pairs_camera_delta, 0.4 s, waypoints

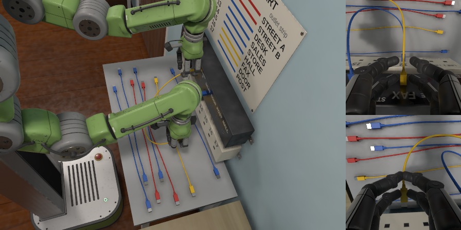R 8 87 891, -10 53 84, -24 -83 50, 0, tips 18 -5 147, 18 4 146, -18 12 146, -18 -11 146. L 49 -163 916, -9 53 84, -27 -83 49, 17, tips 19 18 146, 18 -15 146, -18 -17 146, -18 17 147. Base. Camera 925, 10 -54 -84

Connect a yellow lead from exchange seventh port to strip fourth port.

R: position x=+31 y=-12 z=+30 rotation rx=-0.1 ry=-0.7 rz=-0.9 thumb thumb_x=+0 thumb_y=+32 thumb_z=-23 index index_x=+0 index_y=-43 index_z=-36 middle middle_x=+0 middle_y=-44 middle_z=-31 ring ring_x=+0 ring_y=+42 ring_z=-31 | L: position x=-53 y=-5 z=-13 rotation rx=+0.6 ry=-3.8 rz=-5.5 grip=+4 thumb thumb_x=+0 thumb_y=+1 thumb_z=+0 index index_x=+0 index_y=-3 index_z=+1 middle middle_x=+0 middle_y=-2 middle_z=+0 ring ring_x=+0 ring_y=+2 ring_z=+0 | base forward=+0 left=+0 turn_left=+0.0
